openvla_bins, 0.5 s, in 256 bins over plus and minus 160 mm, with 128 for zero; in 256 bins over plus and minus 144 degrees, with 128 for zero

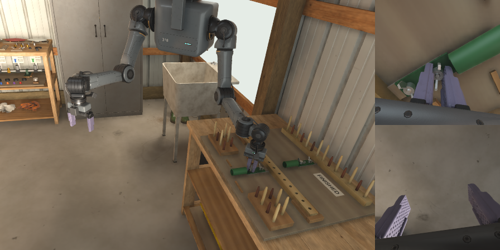R -506 3 1295, -9 86 50, 94 24 -26, 94. L 314 213 1334, -9 86 51, -90 -29 33, 17. Base. Camera 870, 9 -86 -50

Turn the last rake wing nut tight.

128 128 128 128 128 128 255 128 128 128 123 177 157 0 128 128 128
